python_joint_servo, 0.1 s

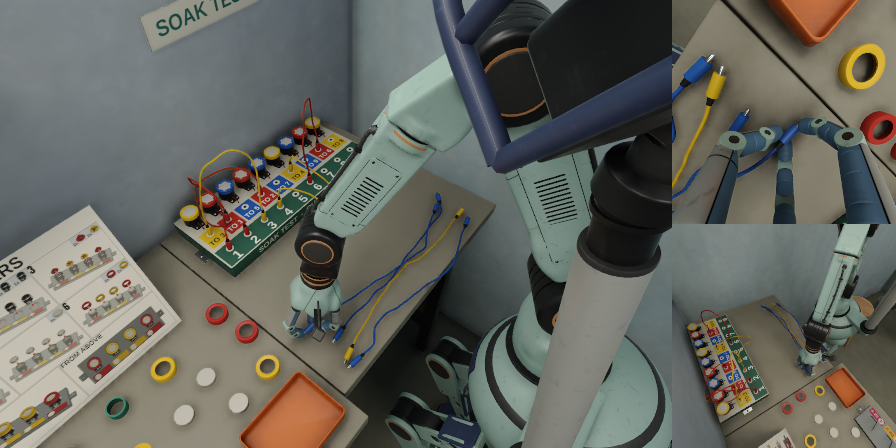R joints -30 13 128 1 24 16, 304 221 15, 4 14 -99, 97 22 7, 17, tips 0 -11 146, 23 14 147, -10 8 146. Torso joints 169. Base. Camera -1 489 781, 43 -49 -76, -77 -64 -3
arm.servo_j([-0.530, 0.222, 2.237, 0.010, 0.410, 0.284])
arm.gripper.move(0.017)
arm.move_thumb(0.000, -0.011, 0.146)
arm.move_index(0.023, 0.014, 0.147)
arm.move_middle(-0.010, 0.008, 0.146)
torso.move(0.169)
base.move(0.000, 0.000, 0.000)

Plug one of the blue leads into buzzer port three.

arm.servo_j([-0.455, 0.190, 2.318, 0.466, 0.297, -0.237])
arm.move_thumb(0.000, -0.014, 0.148)
arm.move_index(0.021, 0.013, 0.147)
arm.move_middle(-0.009, 0.004, 0.147)
